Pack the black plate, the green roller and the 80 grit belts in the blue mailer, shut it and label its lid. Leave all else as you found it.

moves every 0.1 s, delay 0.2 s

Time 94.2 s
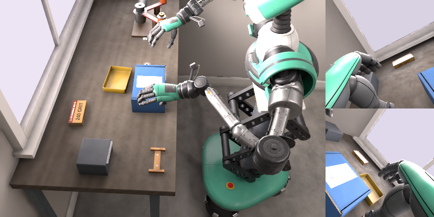C548 R499715546461590482418457462080t515499624i521594626m504594625r487594622l472596607e595689627 L490718457450585516587549507080t515501624i521406626m504406625r488405622l472404607e582694378

R500500500
hold
hold
hold
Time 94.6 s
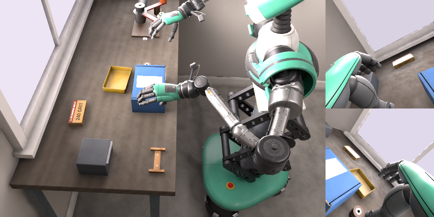C548 R500714548461591483417458464080t515499624i521594626m504594625r487594622l473596607e597688628 L490718457450585516587549507080t515501624i521406626m504406625r488405622l472404607e582694378

hold
hold
hold
hold
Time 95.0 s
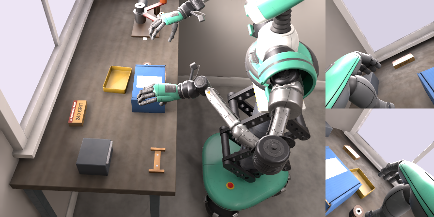C548 R500714548461591483417458464080t515499624i521594626m504594625r487594622l473596607e597688628 L490718457450585516587549507080t515501624i521406626m504406625r488405622l472404607e582694378

hold
hold
hold
hold
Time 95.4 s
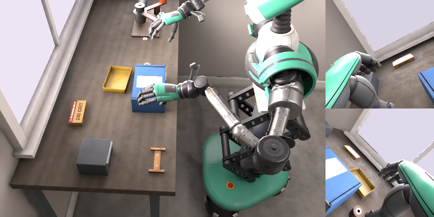C548 R500714548461591483417458464080t515499624i521594626m504594625r487594622l473596607e597688628 L490718457450585516587549507080t515501624i521406626m504406625r488405622l472404607e582694378

done
